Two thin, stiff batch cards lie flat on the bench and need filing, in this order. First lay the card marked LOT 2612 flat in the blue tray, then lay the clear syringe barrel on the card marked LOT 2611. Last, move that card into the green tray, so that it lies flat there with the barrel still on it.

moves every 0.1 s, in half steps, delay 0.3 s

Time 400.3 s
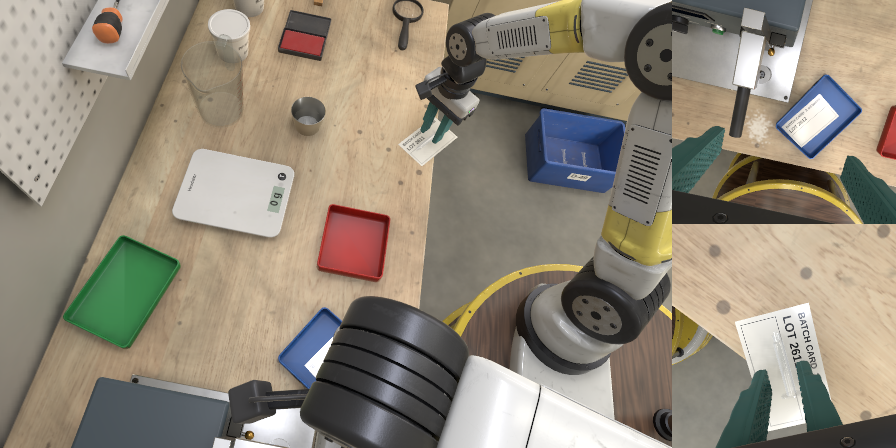C565 R575705403502600498436503576026e607581346 L512631256500600500518500598110e592570219

R516498503481530490500
R518496502482530492500
R515496501480530492500
R515496501480530492500
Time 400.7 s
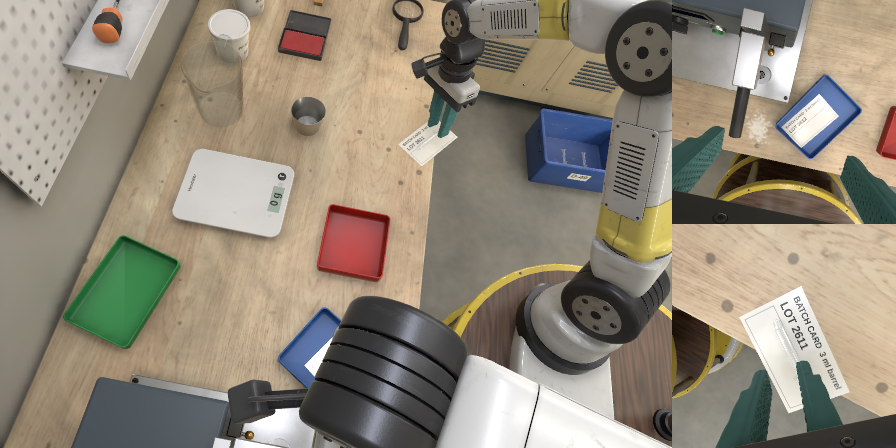C565 R578702404509598482457520588026e603585351 L512631256500600500518500598110e592570219

R513496501481530494500
R513496501480530497500
R513496500480530497500
R513496500480530497500
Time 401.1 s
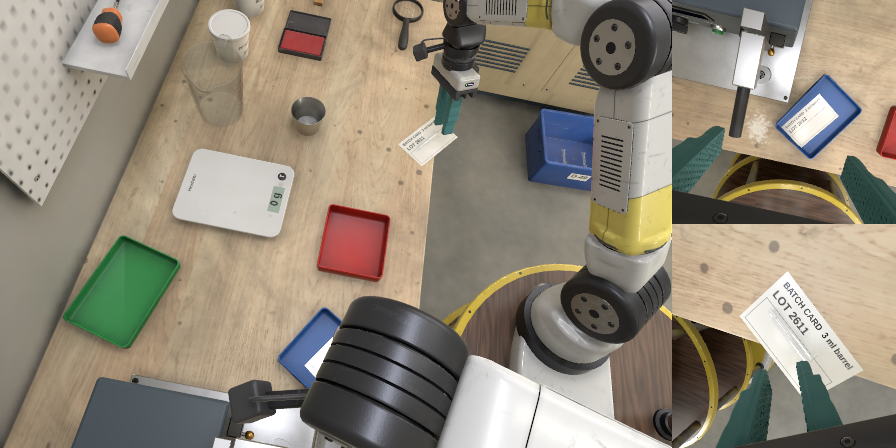C565 R581702405509594468476534591026e602589357 L512631256500600500518500598110e592570219

R511496500478530500500
R510496503479530501500
R510496505479530501500
R511496502478530504500
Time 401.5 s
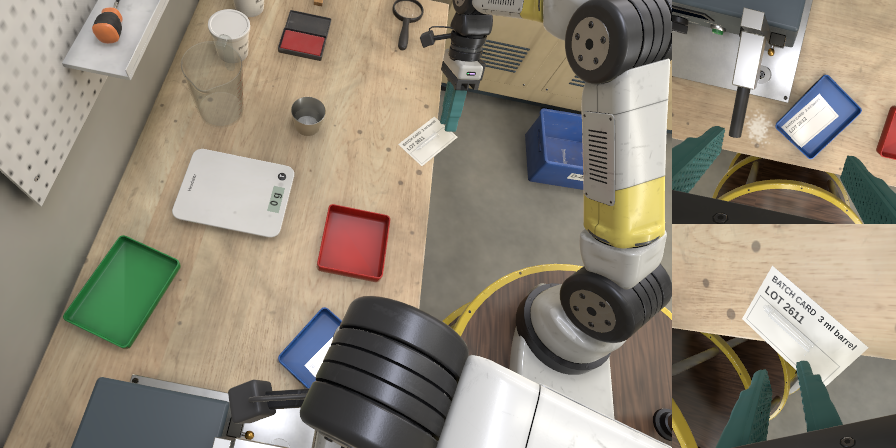C565 R583701406501588452498548588026e601595364 L512631256500600500518500598110e592570219

R510498503479530506500
R508498504481530505500
R508498504481530507500
R508498504479530508500
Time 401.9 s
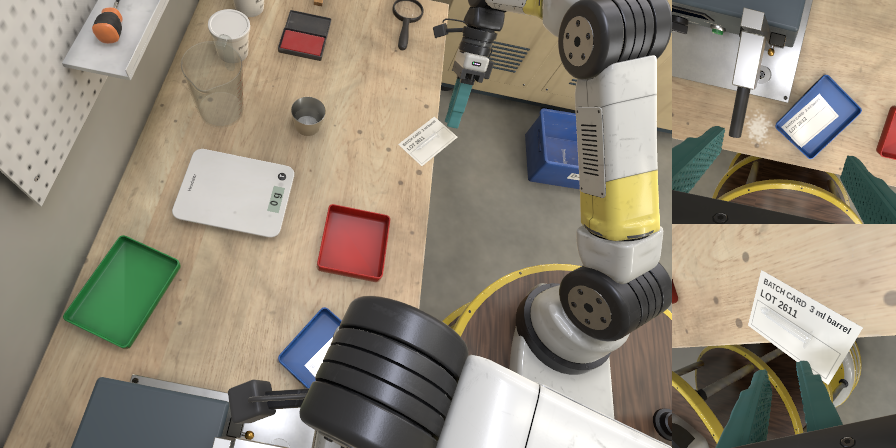C565 R585701407485577438518563575026e605604373 L512631256500600500518500598110e592570219

R508498505480530510500
R508500505483530511500
R509498507483530511500e523522521
R507498508483530511500
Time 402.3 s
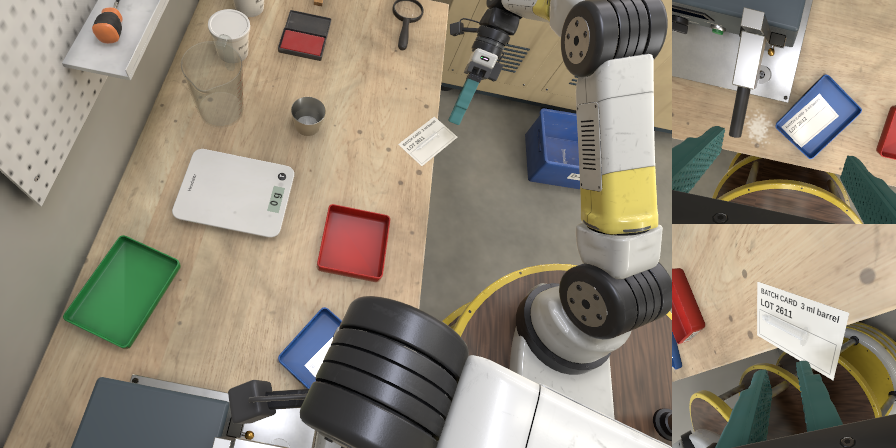C565 R586701408467566433530575559026e611609379 L512631256500600500518500598110e592570219

R507498508483530513500
R507498508484532515500
R507500508485532516500
R508498510487530516500
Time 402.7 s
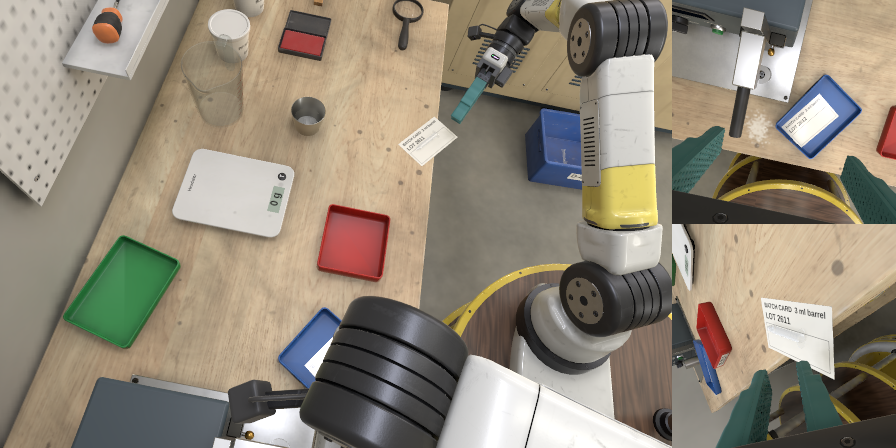C565 R588701411446554435534584541026e617613383 L512631256500600500518500598110e592570219

R511498511487530518500
R509498512488530519500
R508502510488528519500
R507516506485522523500
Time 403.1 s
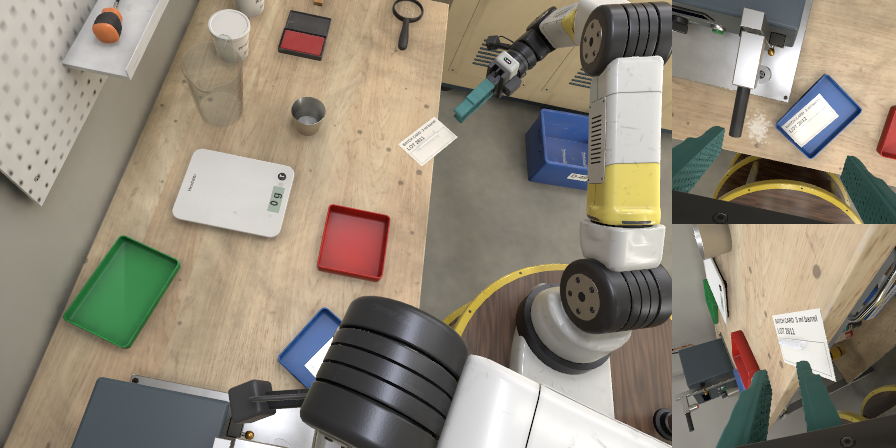C565 R589701413429541443532591526026e623616385 L512631256500600500518500598110e592570219

R506532504485514527500e552566530
R503544501485506529500e568584532
R502544499487502528500e566590527
R501536497489502523500e548576519
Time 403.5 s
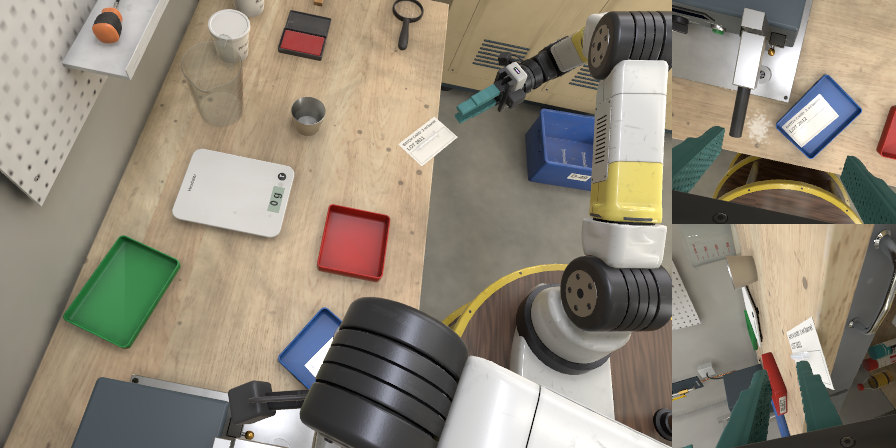C565 R590704415414523454520597510026e630621388 L512631256500600500518500598110e592570219

R503522497493502515500e529552510
R501508497e512526504
R502502499
hold
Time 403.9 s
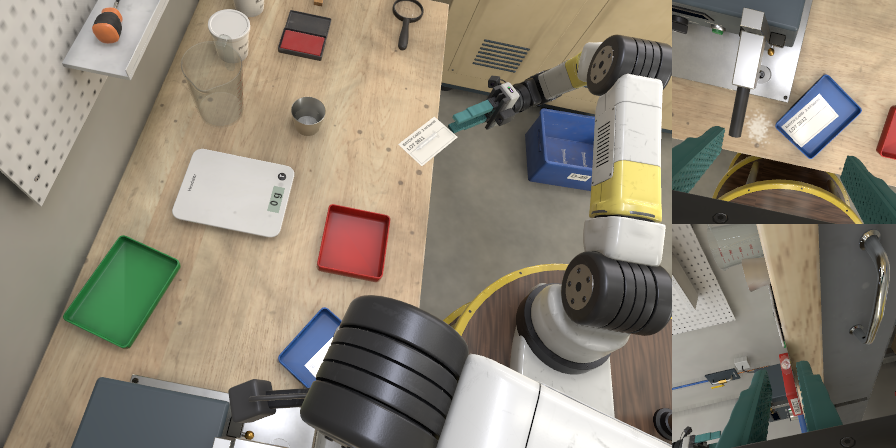C565 R591713415411501455500600500026e645641395 L512631256500600500518500598110e592570219

hold
R488498492e506498498
R475498486500500500497e509494496
R472498483e501494497
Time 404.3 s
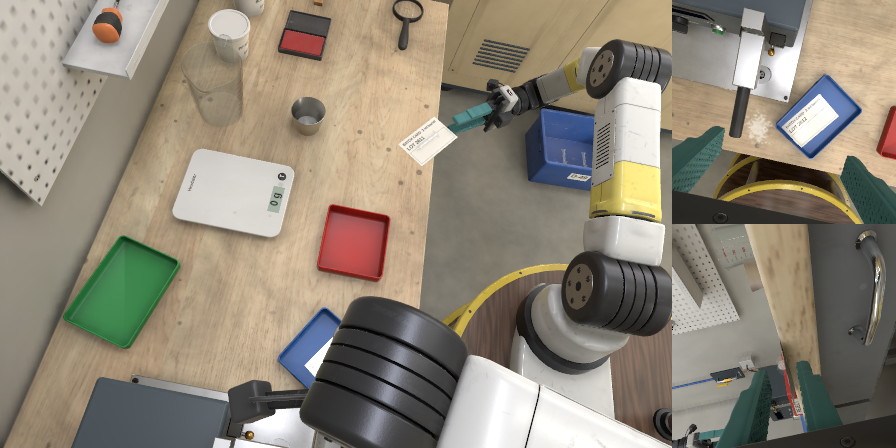C565 R591713416411500455500600500026e645642395 L512631256500600500518500598110e592570219

R475498484e494494500
R486498490
R496498495500500500497
hold
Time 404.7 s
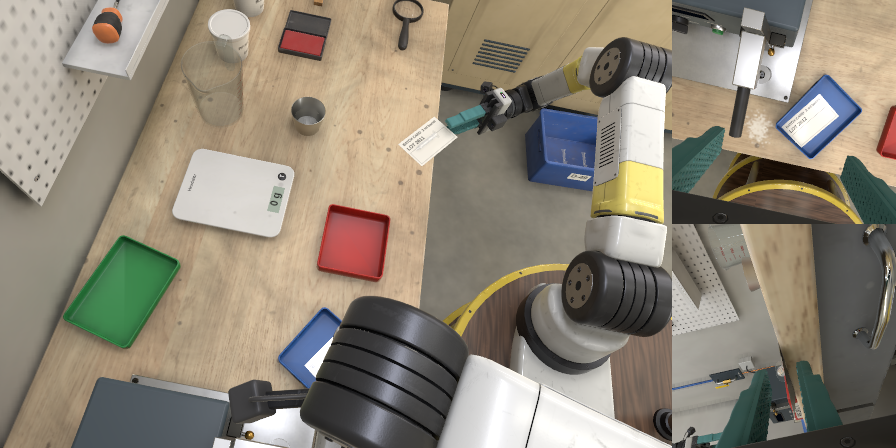C565 R585713413411500455500600500023e646640394 L512631256500600500518500598110e592570219

R501498497500498500497
hold
R502498499500500500497
hold
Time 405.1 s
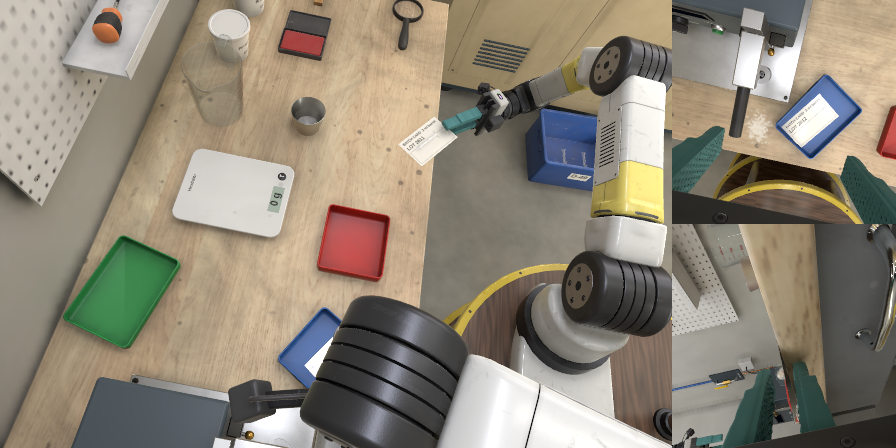C565 R584713412411500455500600500017e645640394 L512631256500600500518500598110e592570219

hold
hold
R501498497500500500486
hold
hold
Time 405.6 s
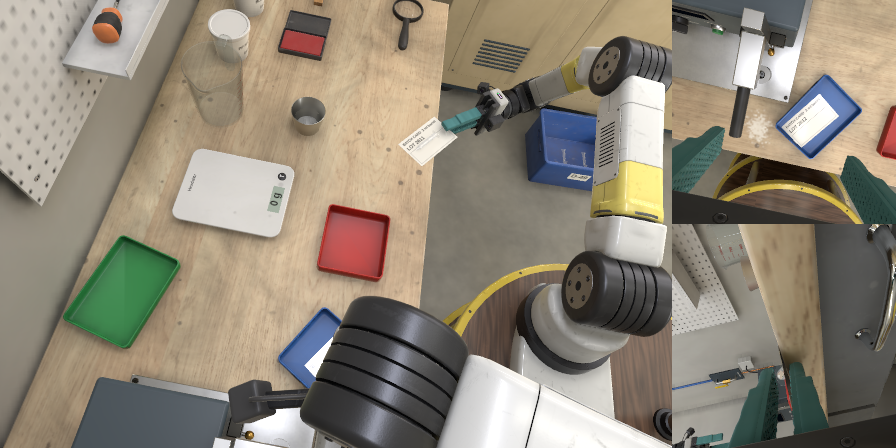C565 R584713413411500455500600500014e645640394 L512631256500600500518500598110e592570219

hold
hold
hold
R501482497
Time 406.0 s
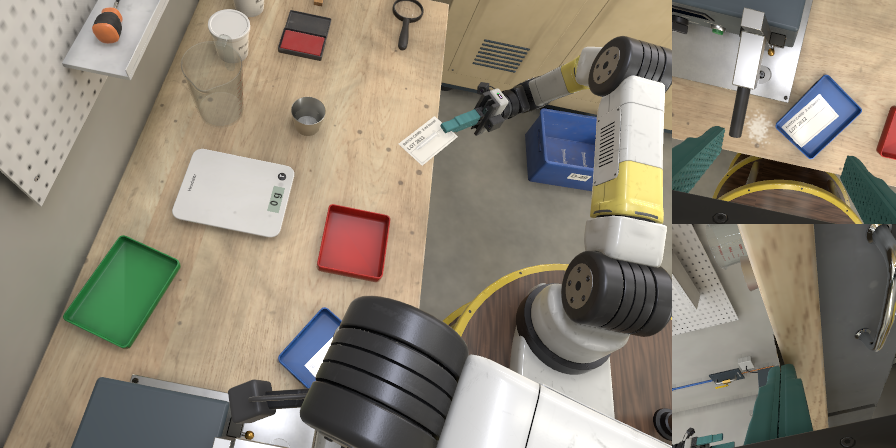C565 R584713413411500455500600500000e645640394 L512631256500600500518500598110e592570219

R501466497
R501444497
R501426497
R493410492
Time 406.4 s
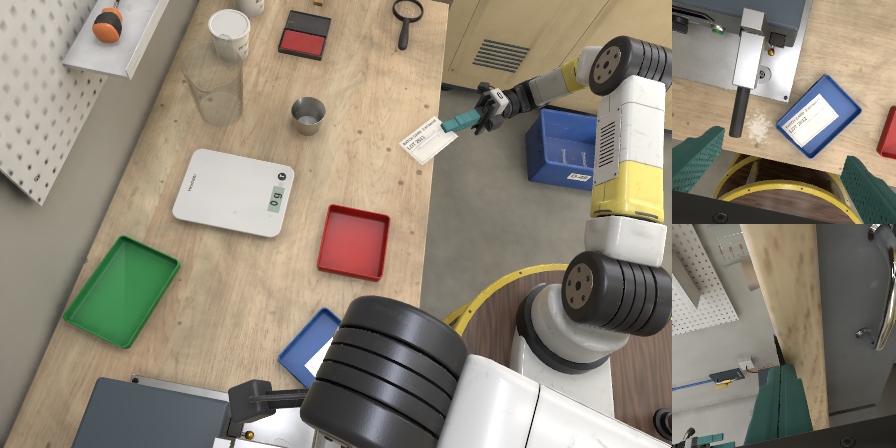C565 R584712413411500455500600500000e645639394 L512631256500600500518500598110e592570219

R482402485501498502500
R460412474501496502500
R438430461500496500500
R420456453500494500500
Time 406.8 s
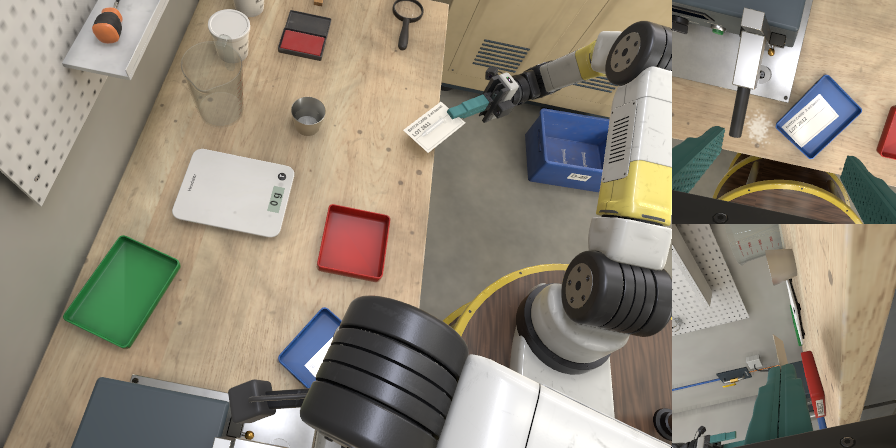C565 R583694412411500455500600500000e644622388 L512631256500600500518500598110e592570219

R412478448501494502500
R409492446501494502500
R409496444500492500500
R409500444500492500500
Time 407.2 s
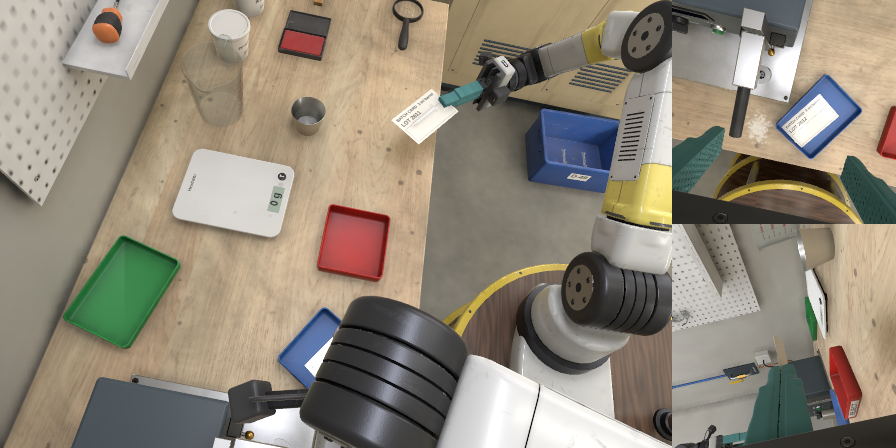C565 R570682405412500452500600500000e639613383 L512631256500600500518500598110e592570219

R409498444500494500500
R411498446502494499500
R409498444502494499500
R409498444500494500500
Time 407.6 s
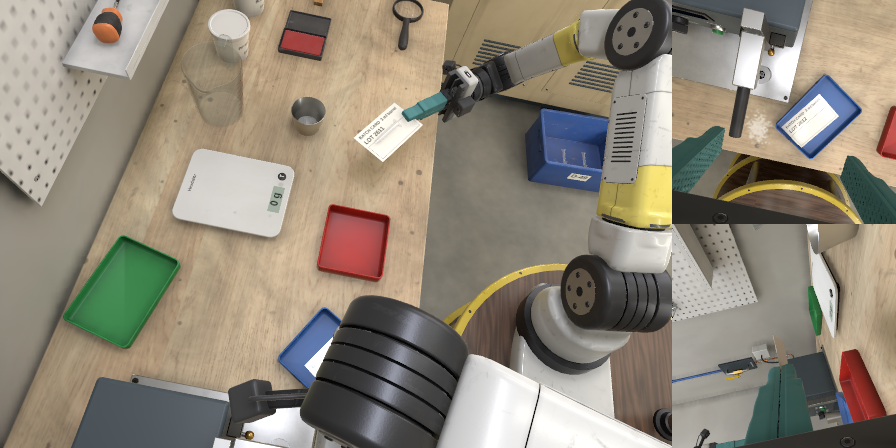C565 R550681393415500447500600500000e629610382 L512631256500600500518500598110e592570219

R409498444500494500500
R409498446500494500500
R409498446500494500500
R409498446502496499500
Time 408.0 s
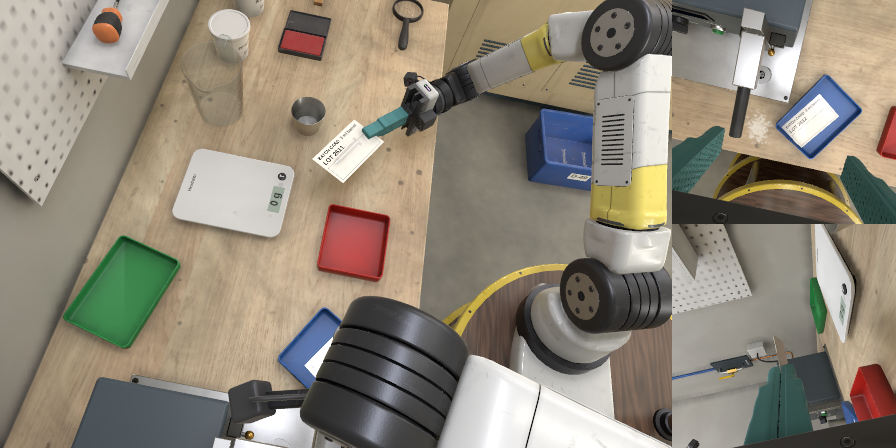C565 R529681381418500443500600500000e619610381 L512631256500600500518500598110e592570219

R409498444502496499500
R409498444500494500500
R409498446500494500500
R409500446502494499500
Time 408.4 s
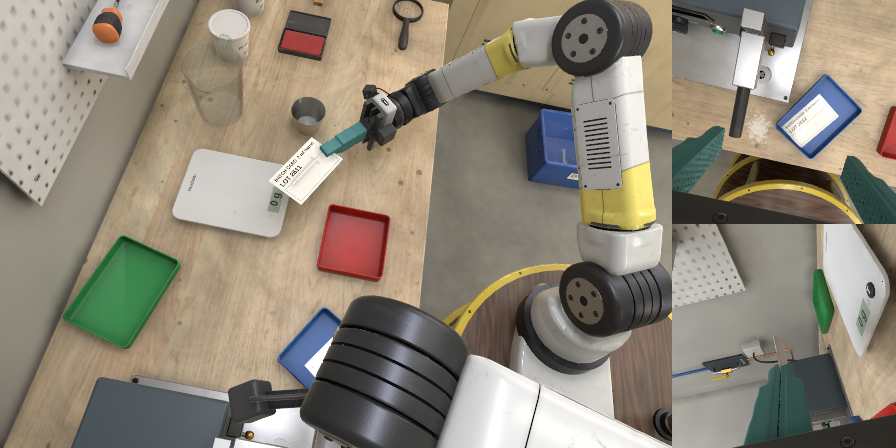C565 R509681369421500439500600500000e607612380 L512631256500600500518500598110e592570219

R409500444503494497500
R409500444503494497500
R409502446504496499500
R409504446506496498500
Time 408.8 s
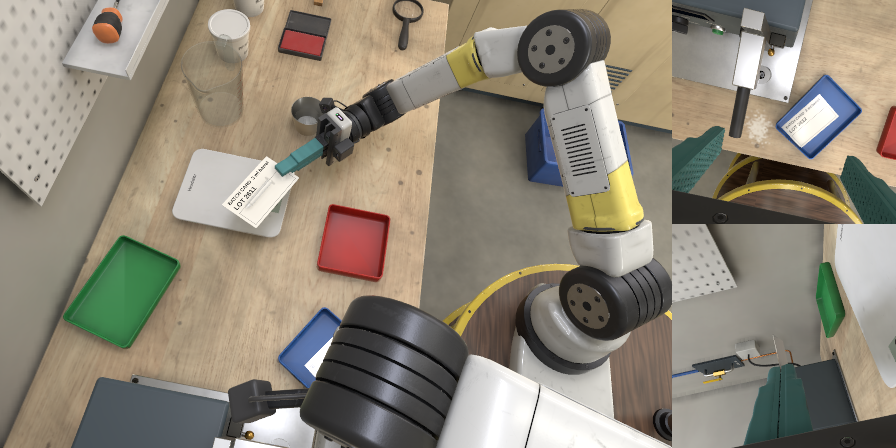C565 R488682358424500435500600501000e595616378 L512631256500600500518500598110e592570219

R411504444507494495500
R411506444507494495500
R409508446507496497500
R410508448509496496500
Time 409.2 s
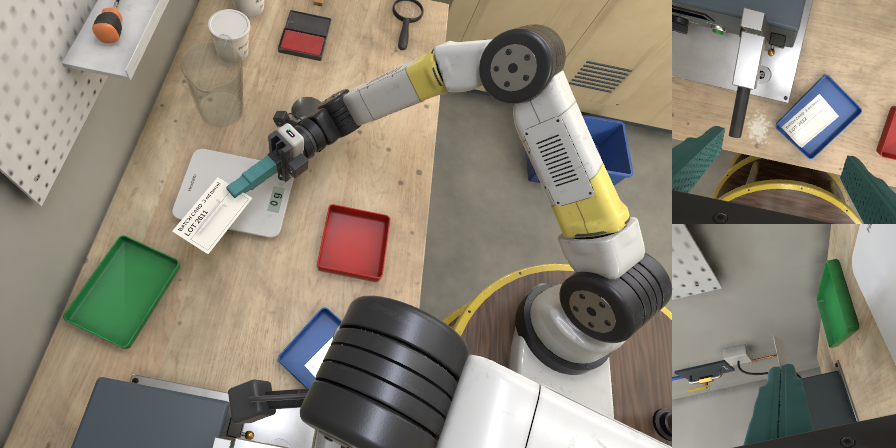C565 R468682346427504432502600503000e581621374 L512631256500600500518500598110e592570219

R410508448509494495500
R411514446511494494500
R420520445511496496500
R439532450515498494500
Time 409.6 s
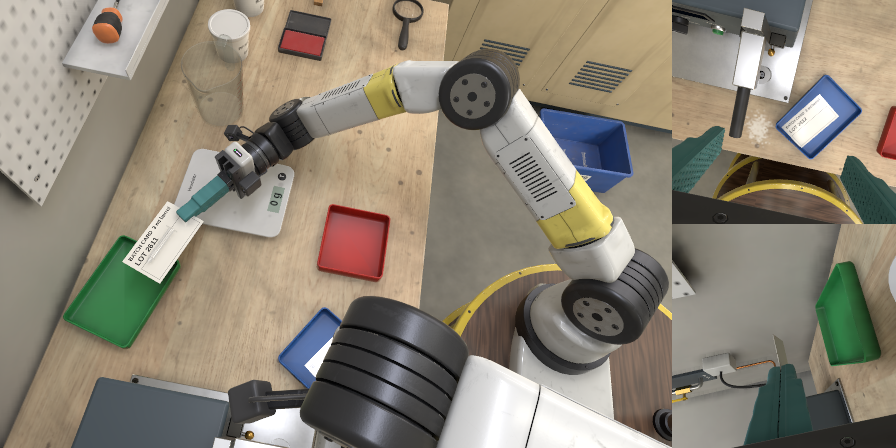C565 R447684334431510428504599509000e566628366 L512631256500600500518500598110e592570219

R459542458516500492500
R478538470512502493500
R490526480509502496500
R499514492506500498500
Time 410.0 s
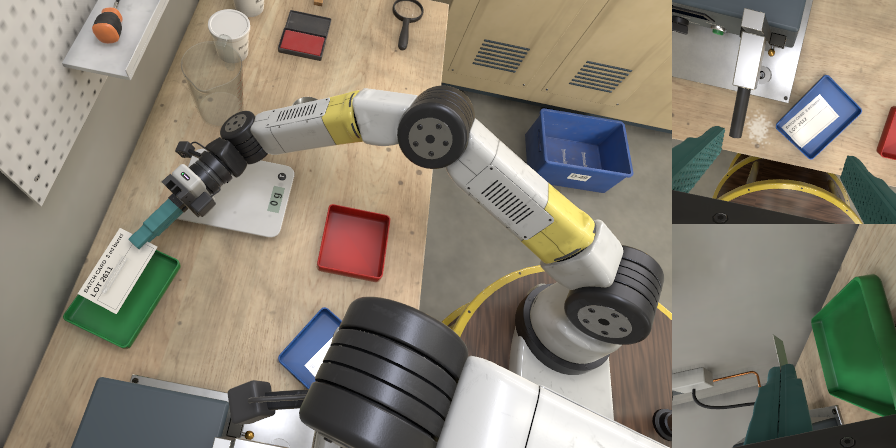C565 R430689323435519427508598518000e552637355 L512631256500600500518500598110e593570219

hold
hold
hold
hold
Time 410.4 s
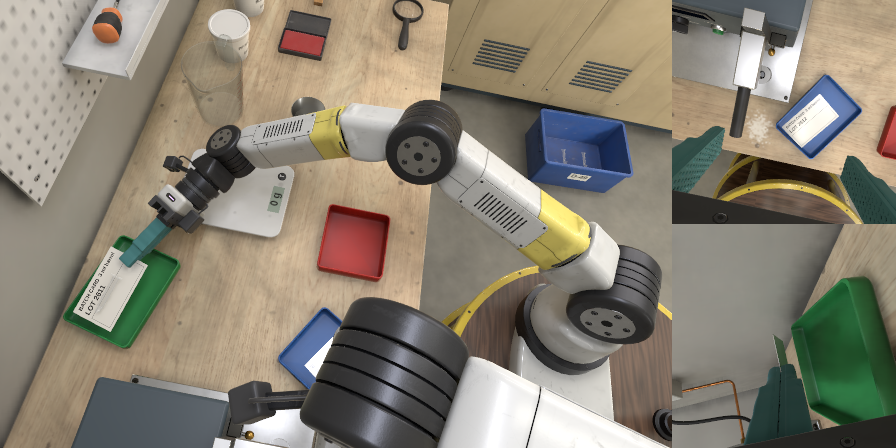C565 R426696318436527428512596525000e548639350 L512631256500600500518500598110e593570219

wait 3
R506504498504500499500
R507510497509500496500
R505514496511500496500
R504518494511500494500
R502518495511500494500
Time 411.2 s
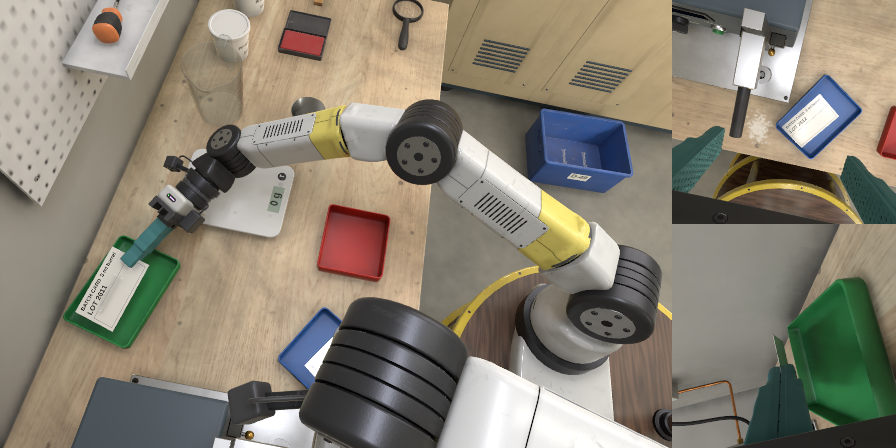C565 R427697318436529429513595527000e548639350 L512631256500600500518500598110e593570219

R500514496509500496500
R501506497
hold
hold
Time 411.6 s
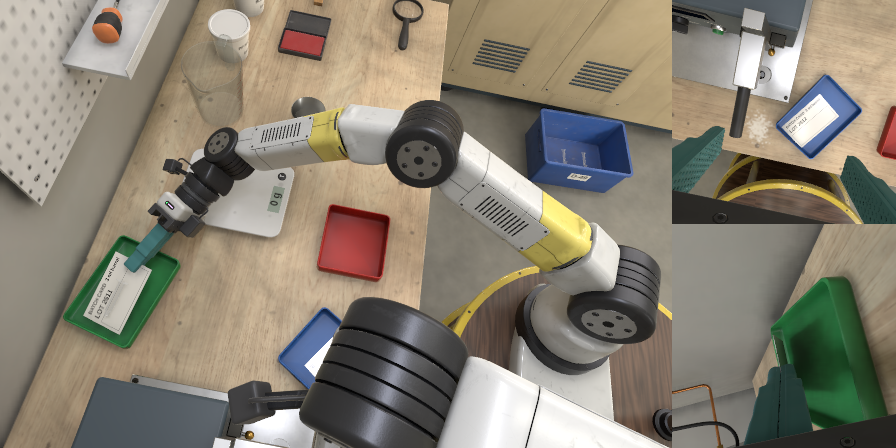C565 R427701317437537432516592535000e547636347 L512631256500600500518500598110e592570219

hold
hold
R503498497
hold
R501498497
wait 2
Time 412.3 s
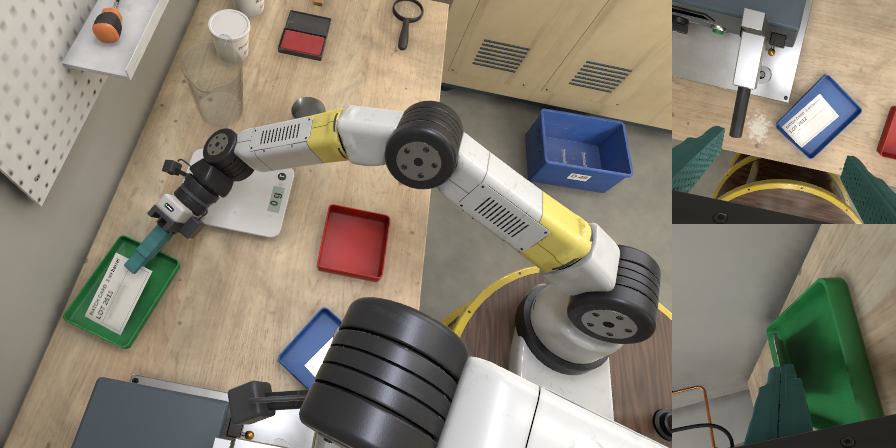C565 R427701317437538432517592535000e547636347 L512631256500600500518500598110e593570219

hold
R504498499500500500522
hold
R502498499
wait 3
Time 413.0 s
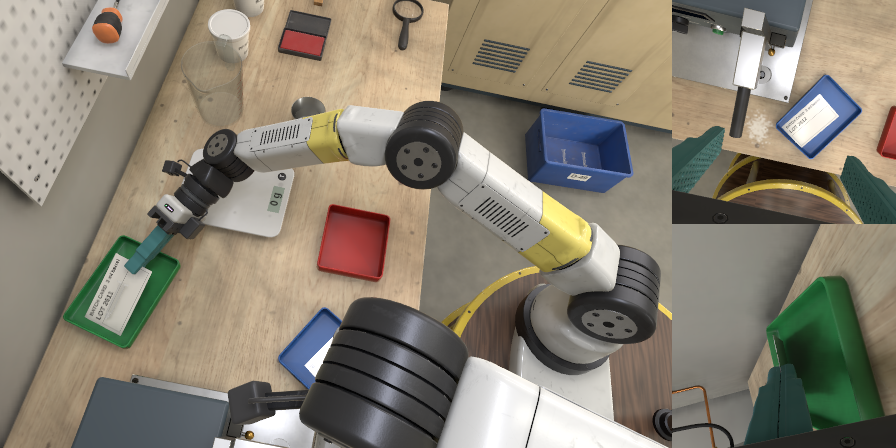C565 R427702317437538432517592535007e547636347 L512631256500600500518500598110e593570219

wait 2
R503500497506500498500
R503504497512500493500
R501506497522500490500
R503510501529500487500
R503510501533500486500
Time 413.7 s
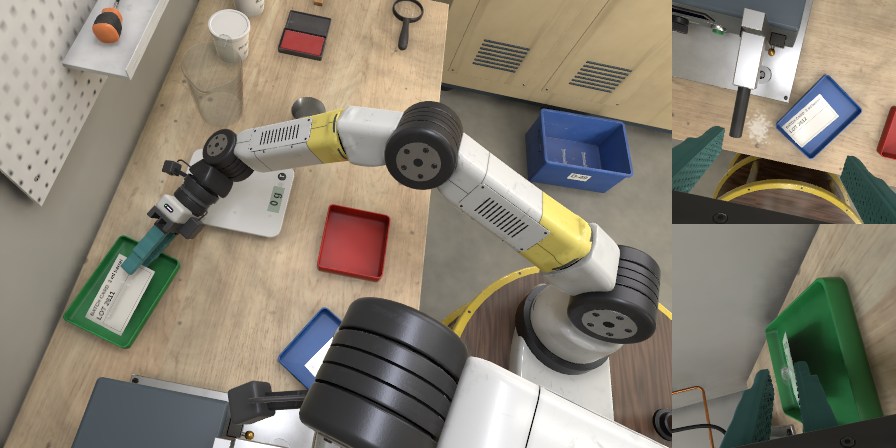C565 R427702317437539433517591537022e547636347 L512631256500600500518500598110e593570219

R503510501534502483500
R504512500534502483500
R504514500534500483500
R503514503531500486500
